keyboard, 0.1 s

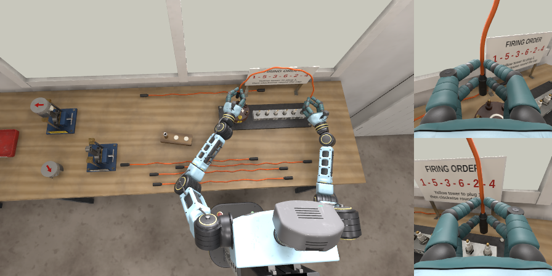R 548 1133 575, -24 5 97, 97 2 24, 3, tips 18 -11 132, 19 9 132, -19 13 130, -19 -12 130. L 177 1087 594, 36 5 93, 93 3 -36, 3, tips 18 8 132, 19 -12 132, -19 -14 130, -19 12 130. Base. Camera 1306, 2 95 31, 100 -2 0

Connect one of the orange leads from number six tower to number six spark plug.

R> d3 f3 s2 x3 L> d3 f3 s1 x3
